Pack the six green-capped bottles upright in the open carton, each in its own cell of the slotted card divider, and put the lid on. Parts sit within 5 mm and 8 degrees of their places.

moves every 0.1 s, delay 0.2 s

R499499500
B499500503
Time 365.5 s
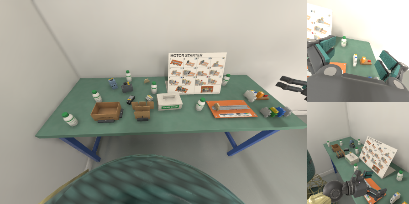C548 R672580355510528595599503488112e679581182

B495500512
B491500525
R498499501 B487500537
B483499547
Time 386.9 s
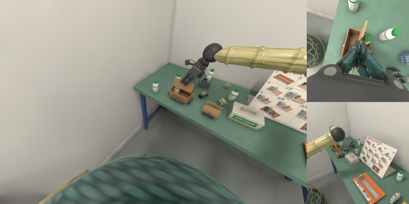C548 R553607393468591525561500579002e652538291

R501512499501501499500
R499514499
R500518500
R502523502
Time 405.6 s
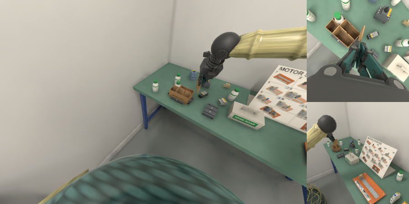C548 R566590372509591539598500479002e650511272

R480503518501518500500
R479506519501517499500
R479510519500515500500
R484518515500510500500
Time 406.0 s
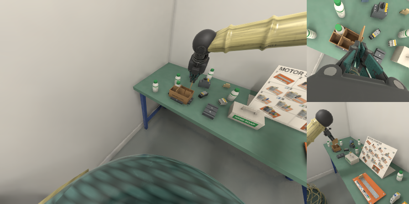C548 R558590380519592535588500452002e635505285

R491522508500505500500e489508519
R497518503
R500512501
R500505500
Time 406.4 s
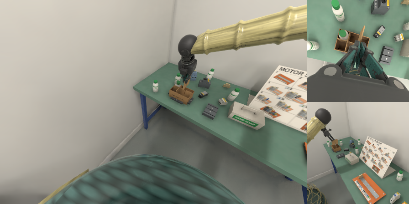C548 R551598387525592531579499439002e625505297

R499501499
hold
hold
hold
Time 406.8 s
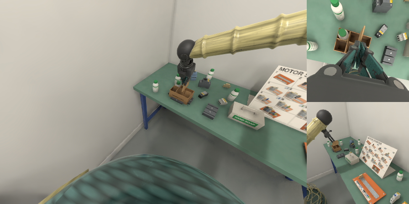C548 R551601387525592532579500439002e624507298

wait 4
R500500500
hold
hold
R501503500
R501506501
R500508500
R499509499
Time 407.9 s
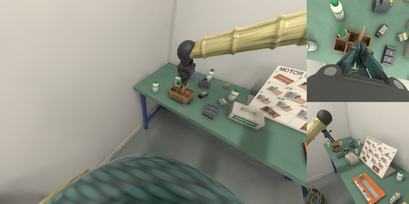C548 R551602387525592532579500439002e625507298

R499511498
R500513498
R502514498
R502514497
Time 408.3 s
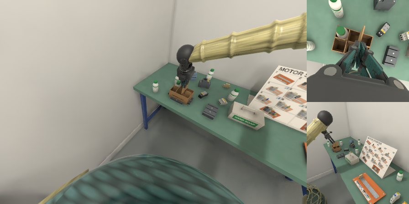C548 R551606387525592532579500439002e625508300

R502514497
R502513498
R502516499
R501519500
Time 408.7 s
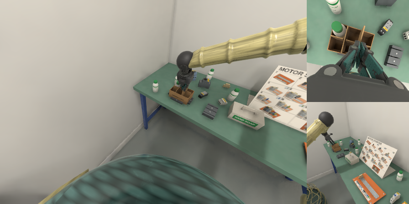C548 R552612386525592532579500439002e625511301

R500519500
R499516500
R499510500
R500503500
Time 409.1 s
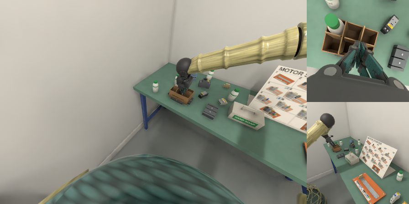C548 R552621385525592531579499439002e625514304

hold
hold
hold
R500502500500499500512
hold
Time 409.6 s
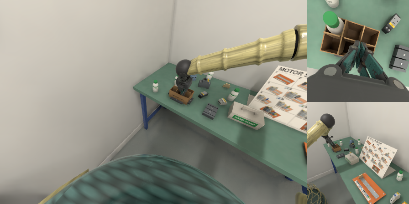C548 R552622386525591532579500439002e625515305

hold
hold
R500495500
R500485500
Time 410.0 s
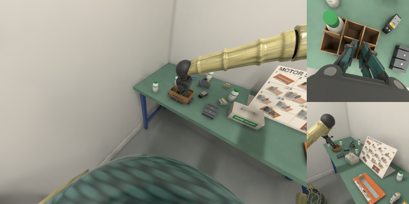C548 R552622386525591532579500439017e625515304

R504474500e506492489
R511466500500499500500e511490482
R524468501500498500528e519492476
R539476502500496500500
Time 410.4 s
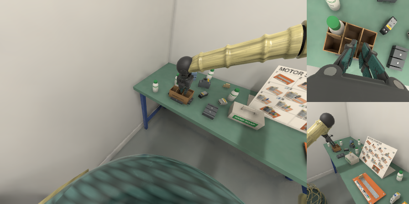C548 R552618385525591532579500439018e626513302

R549486502500494500500
R553494502501494500500
R554499502501495499500
R554500502501494499500
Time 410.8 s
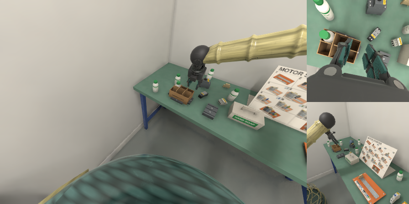C548 R568605386523591534583500444046e638512289

R554500502500494500500
R554500502500494500500
R553500502501494499500e526519472
R553500502501495499500
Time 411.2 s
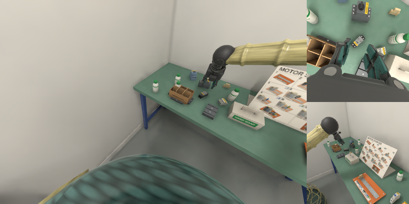C548 R590605387520591536587500451046e652518276

R554500502501495500500
R553500502500494500500
R554500502500494499500
R553501502501495499500
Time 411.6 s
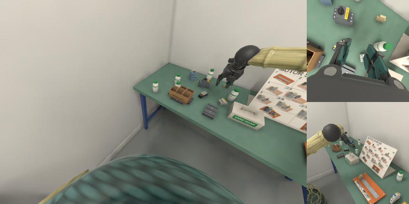C548 R616605388516591539592501460046e663526263

R547504501501497499500
R537509501
R523511501
R509510501500500500500
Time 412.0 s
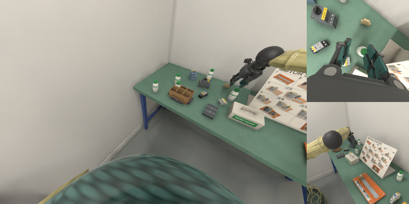C548 R639606389514590540594500467046e669532254

R501507500
hold
hold
hold
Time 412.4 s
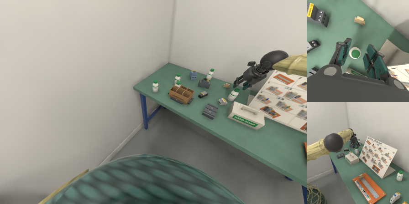C548 R646611390514591540594500467046e671535253

hold
hold
R499499500
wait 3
R499507501
R498513501500500499500
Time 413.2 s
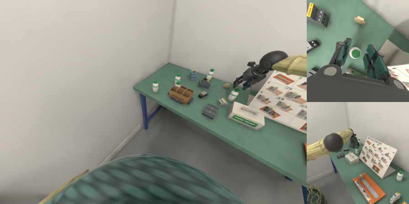C548 R646611390514590540594500467046e671535253

R499514501
R499509500
R499504499
hold
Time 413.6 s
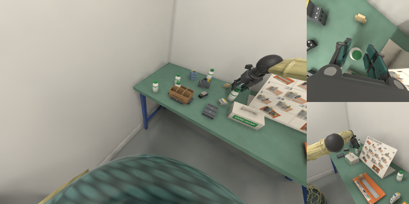C548 R645615390514590540594500467046e671536254

R500500500
R500500500500500500476
hold
hold
hold
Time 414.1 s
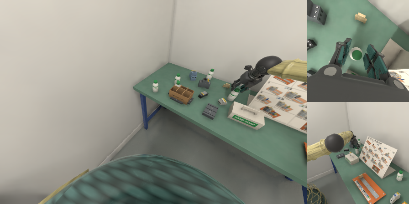C548 R645616390515590540594500467046e671537254

R499498500
R499490500500500500494e501501498
R499479500
R500466500
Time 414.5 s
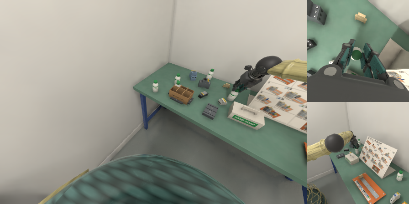C548 R645616390514590540594500467027e671537254

R499455500500499500500
R495449500
R490450500500498500500
R478456500500498500500
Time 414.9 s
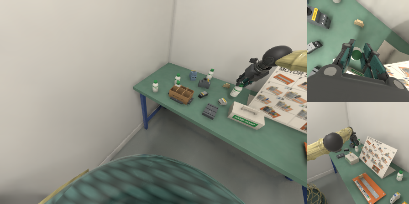C548 R645603390514590541595500468027e670533252

R465465498500498500500
R455478498500498499500
R450488497500498500500
R449496497500497500500
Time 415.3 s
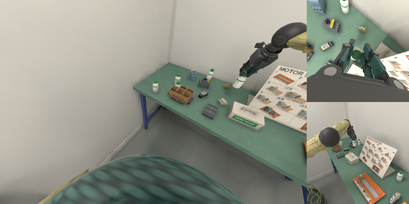C548 R636584389513590541596500470027e667525252

R448499497e489490515
R448500497499498500500
R448500497499497501500
R448499497
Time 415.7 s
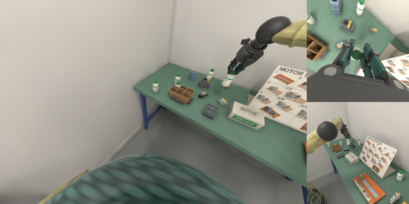C548 R614581388512590542596499473027e662519257

R448499497500498500500
R448499498500497500500
R448500497
R449501497500498500500
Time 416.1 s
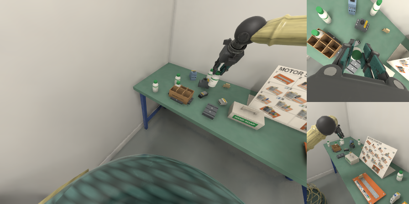C548 R591581386511590541597499477027e654512265

R449503497500497500500
R453510498e481494523
R462518498500499501500
R478525498
